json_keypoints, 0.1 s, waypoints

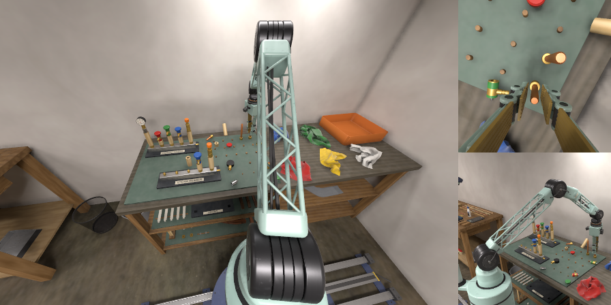R 641 -705 85, -1 1 -100, 94 -35 -1, 29. Base. Head -45 41. Camera 39 150 766, 53 -53 -66, -71 -70 0
{"arm": {"points": [641.3, -706.1, 205.3, 617.5, -696.6, 85.5, 663.6, -713.7, 85.1]}, "base": [0.0, 0.0, 0.000], "head": [-0.792, 0.723]}

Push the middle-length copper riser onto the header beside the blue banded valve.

{"arm": {"points": [641.0, -705.9, 182.0, 617.7, -697.0, 62.1, 663.8, -714.1, 62.0]}, "base": [0.2, 0.2, 0.001], "head": [-0.775, 0.721]}
